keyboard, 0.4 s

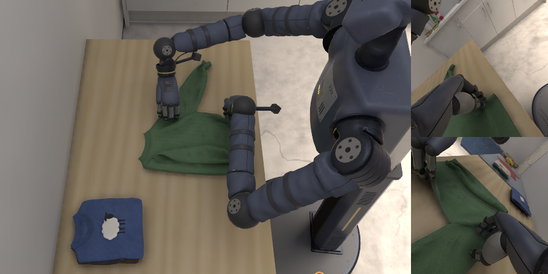R -55 1306 944, 0 100 0, 13 0 -99, 35, tips 15 22 124, 21 72 126, 4 72 125, -13 73 121, -28 75 109. L 169 1298 908, 0 100 -4, 3 -4 -100, 0, tips 16 -44 125, 22 -57 127, 2 -47 126, -13 -47 121, -28 -49 109. Base. Camera 1327, 4 84 54, 100 -4 0

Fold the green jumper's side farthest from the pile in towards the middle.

R> f3
